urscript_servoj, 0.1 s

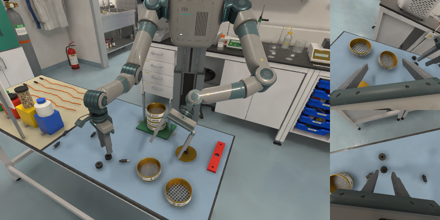R joints 44 8 1 58 5 -102 -147, 729 -332 70, 0 0 -100, -62 -79 0, 48. L joints 54 19 -86 90 12 -49 -84, 714 -60 102, 67 -39 -63, -12 -89 43, 128. Torso joints 855. Base. Camera 1293 21 712, -81 -12 -57, -16 99 2
servoj([0.7763, 0.1381, 0.0142, 1.0069, 0.0881, -1.7842, -2.5660]) # right
rq_move(160) # right
servoj([0.9498, 0.3324, -1.5060, 1.5728, 0.2136, -0.8531, -1.4733]) # left
rq_move(0) # left
set_torso([0.855])
set_base([0.000, 0.000, 0.0000])

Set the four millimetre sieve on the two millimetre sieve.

servoj([0.7742, 0.1383, 0.0138, 1.0109, 0.0876, -1.7833, -2.5659]) # right
servoj([1.0206, 0.2652, -1.6783, 1.4749, 0.1070, -0.7882, -1.6927]) # left
set_base([0.000, 0.000, -0.0002])
